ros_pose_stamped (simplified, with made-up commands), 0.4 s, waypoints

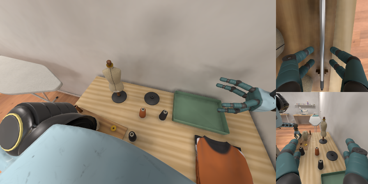R 461 -164 424, -7 97 -22, 100 8 3, 112, tips 19 -66 131, 19 66 131, -19 66 131, -19 -66 131. L -1 437 32, 0 0 -100, -99 -11 0, 38, tips 19 27 131, 19 -27 131, -19 -27 131, -19 27 131. Base. Head 29 54. Camera 115 34 730, 51 28 -81, 48 -88 0
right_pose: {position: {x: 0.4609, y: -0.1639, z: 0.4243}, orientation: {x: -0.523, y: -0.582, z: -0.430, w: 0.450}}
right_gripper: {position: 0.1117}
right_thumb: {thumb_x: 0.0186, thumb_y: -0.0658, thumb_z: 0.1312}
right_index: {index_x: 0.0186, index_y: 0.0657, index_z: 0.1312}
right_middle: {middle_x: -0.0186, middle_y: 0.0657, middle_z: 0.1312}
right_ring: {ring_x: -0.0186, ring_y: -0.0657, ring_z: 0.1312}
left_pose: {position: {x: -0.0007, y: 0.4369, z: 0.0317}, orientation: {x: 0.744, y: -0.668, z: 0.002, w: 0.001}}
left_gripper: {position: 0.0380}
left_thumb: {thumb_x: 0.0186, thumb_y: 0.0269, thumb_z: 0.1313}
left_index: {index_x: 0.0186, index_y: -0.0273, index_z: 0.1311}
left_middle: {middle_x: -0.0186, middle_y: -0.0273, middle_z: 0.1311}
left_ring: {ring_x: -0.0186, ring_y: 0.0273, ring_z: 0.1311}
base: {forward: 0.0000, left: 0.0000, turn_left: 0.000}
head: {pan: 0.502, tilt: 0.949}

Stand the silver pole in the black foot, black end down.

right_pose: {position: {x: 0.4608, y: -0.1640, z: 0.4243}, orientation: {x: -0.523, y: -0.582, z: -0.431, w: 0.450}}
left_pose: {position: {x: -0.0007, y: 0.4369, z: 0.0318}, orientation: {x: 0.744, y: -0.668, z: 0.002, w: 0.001}}
left_gripper: {position: 0.0216}
left_thumb: {thumb_x: 0.0186, thumb_y: 0.0181, thumb_z: 0.1312}
left_index: {index_x: 0.0186, index_y: -0.0187, index_z: 0.1311}
left_middle: {middle_x: -0.0186, middle_y: -0.0187, middle_z: 0.1311}
left_ring: {ring_x: -0.0186, ring_y: 0.0187, ring_z: 0.1311}
base: {forward: -0.0003, left: 0.0001, turn_left: 0.000}
head: {pan: 0.503, tilt: 0.949}
